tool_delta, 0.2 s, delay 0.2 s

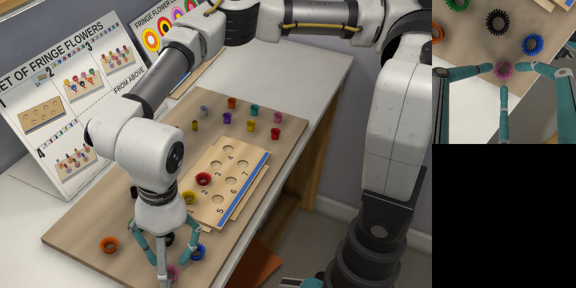R -87 699 456, 0 100 0, 88 0 -47, 44, tips 0 -29 199, 25 14 199, -25 15 199. Base. Camera 756, 0 66 75, 100 0 0

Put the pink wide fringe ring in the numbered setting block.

R500500522500500500499t500500500i500500500m500500500
